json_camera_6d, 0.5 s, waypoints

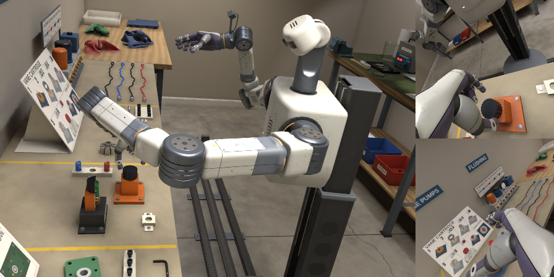R -83 -352 1520, -84 44 -32, -52 -47 71, 96, tips 15 -12 123, 21 106 124, 4 106 125, -13 107 122, -28 104 102. L -224 72 1184, -11 89 44, -84 15 -53, 37, tips 15 -11 124, 15 -83 125, 7 -43 74, -10 -40 64, -21 -39 59. Base. Camera 724, 11 -89 -44
{"right": {"position": [-0.083, -0.352, 1.520], "rotation": [-0.166, -0.763, -0.624, -0.523, -0.469, 0.712], "gripper": 0.096, "thumb": [0.015, -0.012, 0.123], "index": [0.021, 0.106, 0.124], "middle": [0.004, 0.106, 0.125], "ring": [-0.013, 0.107, 0.122], "little": [-0.028, 0.104, 0.102]}, "left": {"position": [-0.224, 0.072, 1.184], "rotation": [0.538, 0.427, -0.727, -0.835, 0.155, -0.528], "gripper": 0.037, "thumb": [0.015, -0.011, 0.124], "index": [0.015, -0.083, 0.125], "middle": [0.007, -0.043, 0.074], "ring": [-0.010, -0.040, 0.064], "little": [-0.021, -0.039, 0.059]}, "base": [0.000, 0.000, 0.000]}

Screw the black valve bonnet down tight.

{"right": {"position": [-0.083, -0.352, 1.519], "rotation": [-0.166, -0.763, -0.625, -0.522, -0.470, 0.712], "gripper": 0.096, "thumb": [0.015, -0.012, 0.123], "index": [0.021, 0.106, 0.124], "middle": [0.004, 0.106, 0.125], "ring": [-0.013, 0.107, 0.122], "little": [-0.028, 0.104, 0.102]}, "left": {"position": [-0.184, 0.058, 1.107], "rotation": [0.785, 0.348, -0.513, -0.610, 0.286, -0.739], "gripper": 0.044, "thumb": [0.015, -0.006, 0.124], "index": [0.015, -0.087, 0.125], "middle": [0.007, -0.043, 0.073], "ring": [-0.010, -0.040, 0.066], "little": [-0.021, -0.039, 0.060]}, "base": [0.000, 0.000, 0.000]}
